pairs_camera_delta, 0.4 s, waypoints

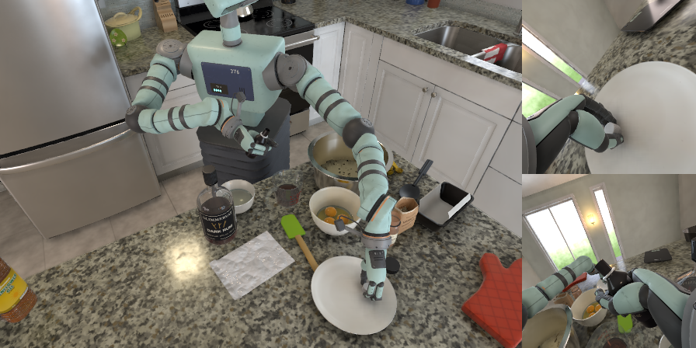R 34 -68 928, 92 29 28, 1 68 -74, 0, tips 31 44 97, 17 32 90, 4 24 62. L 252 272 813, -3 73 68, -9 -68 73, 18, tips 13 -25 105, 17 -54 105, 4 -56 105. Camera 1687, -5 -75 -66

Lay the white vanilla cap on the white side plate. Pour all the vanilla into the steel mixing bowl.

R: position x=+0 y=+0 z=+0 thumb thumb_x=-1 thumb_y=+7 thumb_z=-3 index index_x=-1 index_y=-5 index_z=-4 middle middle_x=+0 middle_y=+1 middle_z=-6 | L: position x=-1 y=-18 z=-16 grip=+14 thumb thumb_x=+0 thumb_y=+7 thumb_z=+0 index index_x=+0 index_y=-7 index_z=+0 middle middle_x=+0 middle_y=-6 middle_z=+0
